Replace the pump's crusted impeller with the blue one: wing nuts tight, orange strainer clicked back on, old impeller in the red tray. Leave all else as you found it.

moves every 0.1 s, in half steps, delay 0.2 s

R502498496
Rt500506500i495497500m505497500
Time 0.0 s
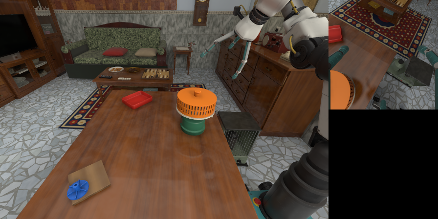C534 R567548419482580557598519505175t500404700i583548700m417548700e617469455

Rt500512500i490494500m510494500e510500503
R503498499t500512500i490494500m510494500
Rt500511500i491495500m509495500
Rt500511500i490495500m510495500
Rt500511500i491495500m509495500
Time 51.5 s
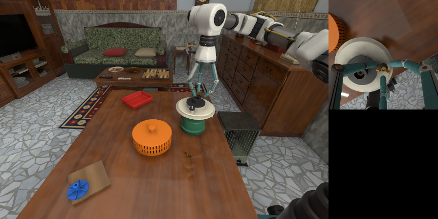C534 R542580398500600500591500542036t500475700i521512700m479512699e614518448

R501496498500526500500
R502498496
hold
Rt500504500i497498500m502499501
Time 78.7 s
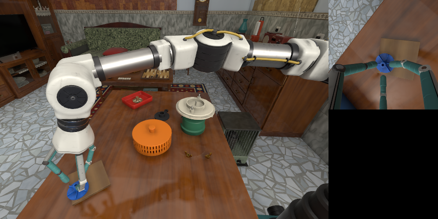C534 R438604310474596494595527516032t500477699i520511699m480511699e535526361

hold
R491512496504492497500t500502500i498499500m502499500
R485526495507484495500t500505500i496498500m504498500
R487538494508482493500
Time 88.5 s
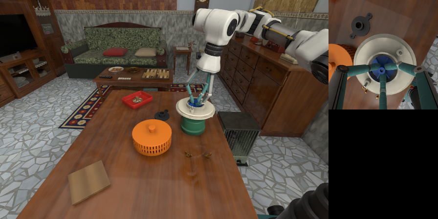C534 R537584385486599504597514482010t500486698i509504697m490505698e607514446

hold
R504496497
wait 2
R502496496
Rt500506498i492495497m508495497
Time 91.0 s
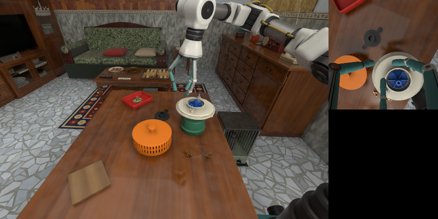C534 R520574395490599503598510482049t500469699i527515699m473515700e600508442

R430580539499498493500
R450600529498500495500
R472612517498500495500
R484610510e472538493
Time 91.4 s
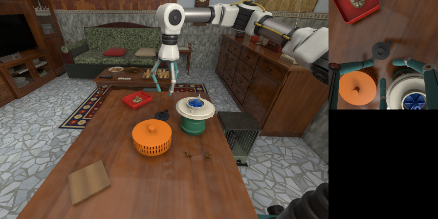C534 R505580403496600501598505482050t500469699i527516699m473515700e589508438

R494594504499500497500e478530494
R498570499
R501540498
hold
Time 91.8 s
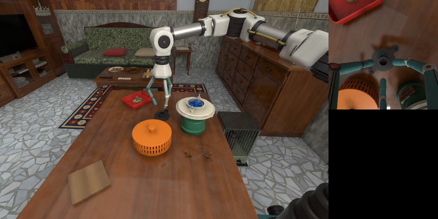C534 R499602407500600500598500482050t500469699i528516699m473515700e583514436

hold
R504498497
hold
hold
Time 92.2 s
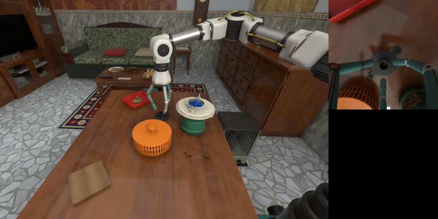C534 R499607407500600500598500482050t500469699i528516699m473515700e582516436

hold
R502514496t500504501i496498500m504498500
R502530496
R502540496t500499500i499500500m501500500
R502536496t500505498i493496498m507496498
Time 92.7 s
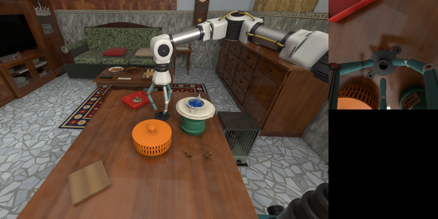C534 R499608407500600500598500482049t500469699i527515699m474515700e582516436

R504522497t500502500i499499500m501499500
hold
hold
Rt500503500i498499500m502499500
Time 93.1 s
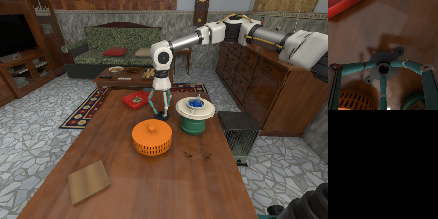C534 R499614407500600500598500482036t500474699i521512698m480512699e581519436

Rt500506500i496498500m504498500
Rm504498500
Rt500505500i496498500m504498500
Rt500501500i496498500m504498500
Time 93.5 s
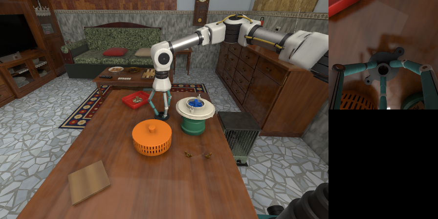C534 R499615407500600500598500482032t500478700i520512699m480511699e581519436

Rt500504499i497498499m504498499
Rt500509497i490494496m510494496
R501498498t500514495i484491494m516490494
Rt500514495i483490493m517490493
Ri483490494
hold
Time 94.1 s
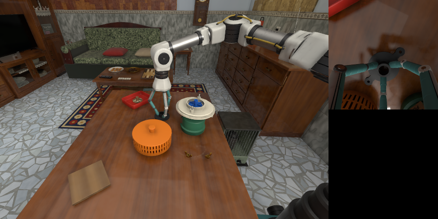C534 R499615407500600500598500482028t500481699i518511699m482510699e581519436

hold
R501468498
R502436496
R504402497
R506388496e513464500
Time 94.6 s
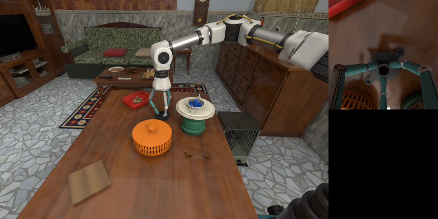C534 R499613407500600500598500482028t500481699i518511699m483510699e581519436

R504378497e509460495
R504374495e508456493
R507376495
R513380491
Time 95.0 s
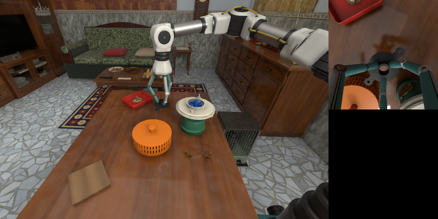C534 R499593407499600500598501482028t500481699i518511699m483510699e584512436

R534398481
R554422466
R576456452
R594480443
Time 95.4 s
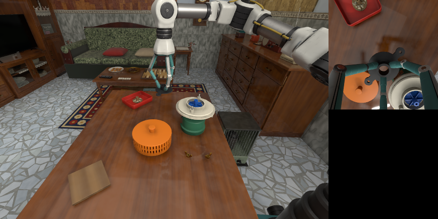C534 R502575405500600500598500482028t500481699i518511699m483510699e586506435

R604494437e553510528
R606498436e550510524
R605500435
R598506441
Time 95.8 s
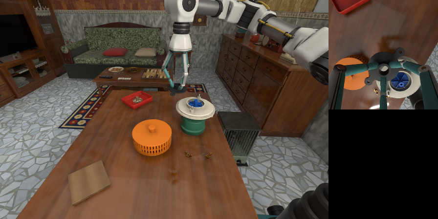C534 R519570395499600500598501482028t500481699i518511699m483510699e595506439

R571514454
R545522471
R523518484
hold
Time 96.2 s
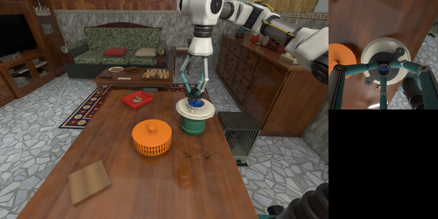C534 R534572386499600500598501482028t500481699i518511699m483510699e602508443

hold
R501498498500502500500t500512497i483489494m518490494
R501498498
hold
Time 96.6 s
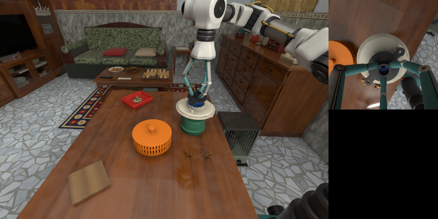C534 R536574385500600500598500482028t500481699i518511699m483510699e602509443

hold
R502498496
R499502497501500498500
R499504497
R499506497
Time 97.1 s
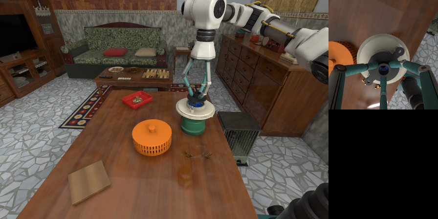C534 R536574385500600500598500481028t500481699i518510699m483510699e602509443

R502508496
R502508496
R502510496
R501510498
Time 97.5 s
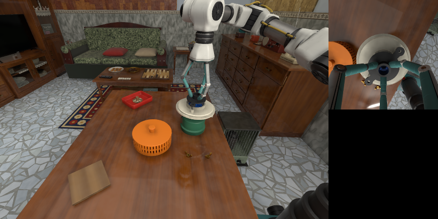C534 R536576385501600500598499481028t500481699i518510699m483510699e601509443

R503512499
R503512499
R501512498
R501510498
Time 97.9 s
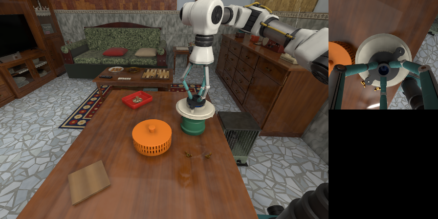C534 R536578385501600500598499481028t500481699i518510699m483510699e601510443

hold
hold
R502498496
hold
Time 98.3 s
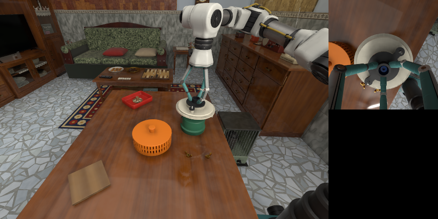C534 R535580385501600500598499481028t500481699i518511699m483510699e601511443

Ri483490494m517489494
Rt500509497i487493495m513492495
Rt500503499i496498499m504497499
Rt500499500i501500500m500501500
Rt500499500i501500500m499501500
Rt500498500i501501500m499501500
Rt500498500i502501500m498501500
Rt500495500i505503500m495503500
Rt500495500i504502500
Ri502501500
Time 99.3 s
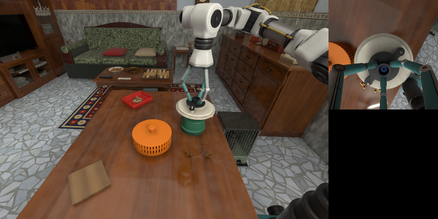C534 R535580385501600500598499481033t500478699i521512699m481512699e601511443

Rm499500500
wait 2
R503472499
R503450493t500502500i498499500m502499500e503480495
R509442469i496498499m504498499
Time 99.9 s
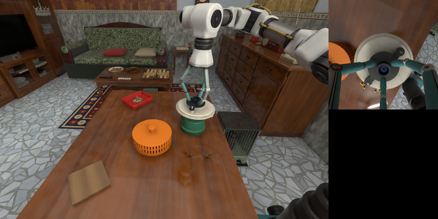C534 R535580385501600500598499481043t500473699i524514699m476514699e601511443

R514454438500498500500t500507498i491494497m510494497
R519474405500494500500t500501500i499499500m501499500
R523492384500492500500t500505499i495497499m506497499
R525512374500490500500t500497502i504503502m495503502e436462458
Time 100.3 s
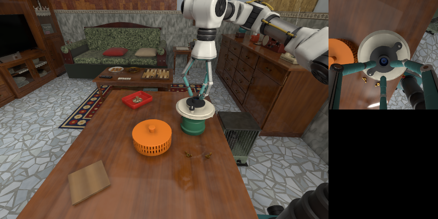C534 R537572380501600500598499482033t500476699i520511698m481511698e600506442

R525526374500488500500e430464451
R523548384500486500500e430476453
R521570397497486501500t500499500e430496453
R517594419497488501500e436512462
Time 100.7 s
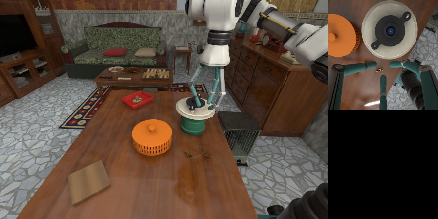C534 R540573360500600501599500487035t500476700i520512699m480512699e588498433

R514610440497488501500e441526469
R512620461497490501500
R507618477499490502500
R505602489
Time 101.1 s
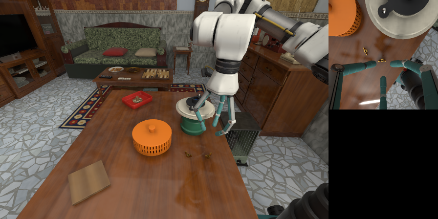C534 R543589344500600501600500495038t500475700i522513699m478513700e575498424

R503576495
R502544496
hold
hold
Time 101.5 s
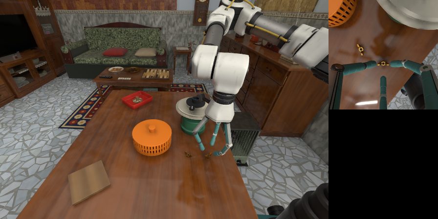C534 R544608342500600501600500500038t500475700i522513699m478513700e567505421

hold
R503516499t500503500i498499500m503498500e499506502
R502532496t500503499m503498499e493514501
R502538496t500507498i492495498m509495498e490516497
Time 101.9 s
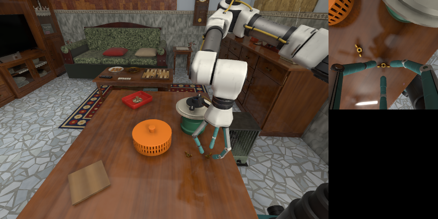C534 R544610341500600500600500500038t500475700i522513699m478513700e566506421

R502530496t500503500i497498500m502499500
R503516499t500504500i496497499m505497499
Rt500499501i502501501m498501501
Rm498501501
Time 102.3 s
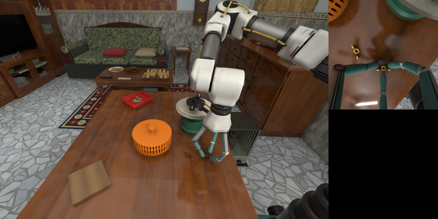C534 R544616341500600500600500500024t500481698i516509698m485509698e564508420

Rt500498501
R501500498m497502501
Rt500501501i499500501m500500501
Rt500504501i497498501m503498501
Rt500505500
Rt500506500i495497500m504497500
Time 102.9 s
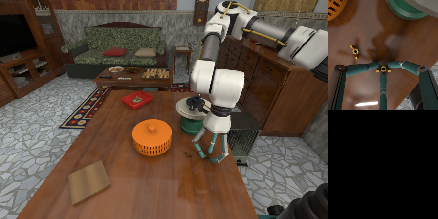C534 R544616341500600500600500500025t500481700i517510699m484509699e564508420

Rt500506500i495497500m505497500
Rt500506500
Rt500506500i495497500m505498500
Rt500501500i495497500m501500500
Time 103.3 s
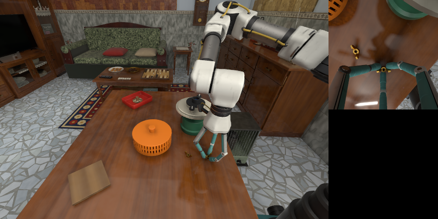C534 R544616341500600500600500500013t500488700i512507700m489506700e564508420

Rt500500499i494497499
Rt500506498i495498498m506497498
Rt500511497i491495496m511495496
Rt500509497
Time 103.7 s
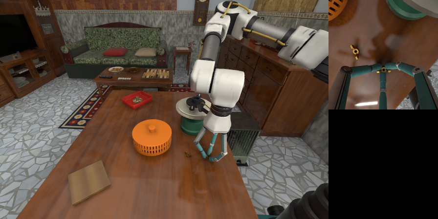C534 R544616341500600500600500500011t500490700i510505700m488506700e564508420

Ri491495496
Rt500505498i491497497
Ri490498497
hold
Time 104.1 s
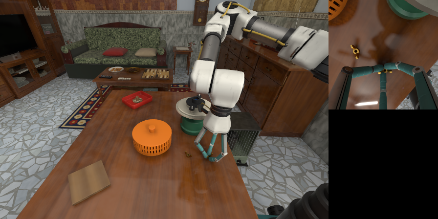C534 R544616341500600500600500500006t500494699i509503699m489506699e564509420

hold
R503488499500498500500
R502470501500496500500i490499497
R500434504500490500500
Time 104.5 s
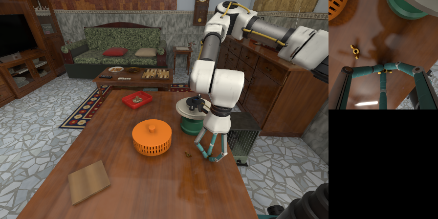C534 R544616341500600500600500500006t500494699i509504699m489506699e564509420

R502404510500482500500
R502386523500468500500e559462535
R500382536500456500500
R500384551500448500500
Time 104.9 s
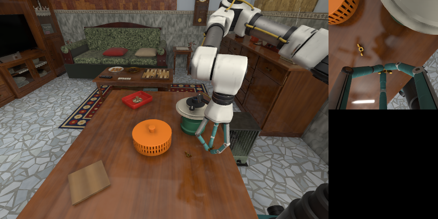C534 R544605343500600500600500507006t500494699i509505699m488506700e568505422

R499390562501444498500t500503499i490499497m512494496
R499400575503442499500
R498408586503440499500
R499420598502438501500e586526553
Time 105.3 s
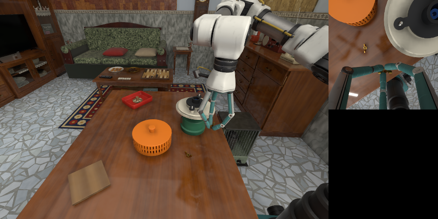C534 R543585352500600499593500538007t500494699i508505699m488506700e581501430

R497434607500440500500i491499497m513495495e584532547
R496450614500440500500
R496464618503444499500
R495482620503450499500
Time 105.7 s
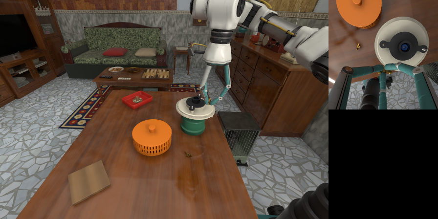C534 R542571370499600499573501569007t500494699i508505699m488506700e595505440

R496496614503460499500
R499512590503474499500
R500520560502486501500i491498497m514496495
R500518527
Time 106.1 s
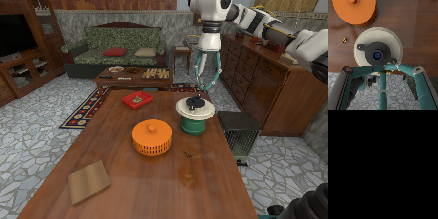C534 R541569391500600499550501586007t500494699i508505699m488506700e608514446

R501508507
hold
hold
R502498496
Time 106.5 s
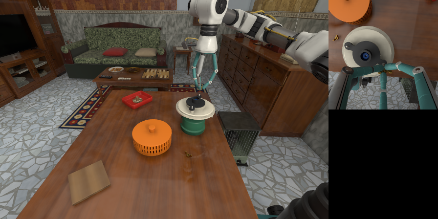C534 R541572397500600499547501588007t500494699i509505699m489507700e612518448

R502502496
R502504496
R501506494
R501508494
R501508494
